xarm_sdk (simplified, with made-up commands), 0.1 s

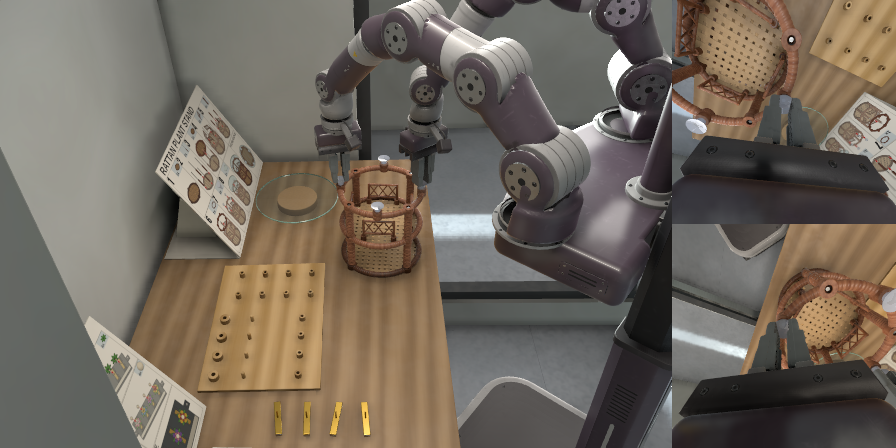R 394 28 224, 0 0 -100, 29 96 0, 14. L 546 131 224, 0 0 -100, 60 80 0, 14. Base. Camera -238 949 1010, 54 -55 -63, -74 -67 -5
right.set_servo_cartesian([393.5, 27.9, 223.9, 179.9, -0.2, 163.4])
right.set_gripper_position(128)
left.set_servo_cartesian([545.7, 131.0, 224.0, 179.8, -0.2, 143.1])
left.set_gripper_position(126)
base.move(0.0, 0.0, 0.0)

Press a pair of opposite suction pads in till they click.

right.set_servo_cartesian([392.0, 27.6, 215.6, 179.9, -0.2, 163.4])
left.set_servo_cartesian([544.2, 130.8, 215.9, 179.9, -0.3, 143.1])
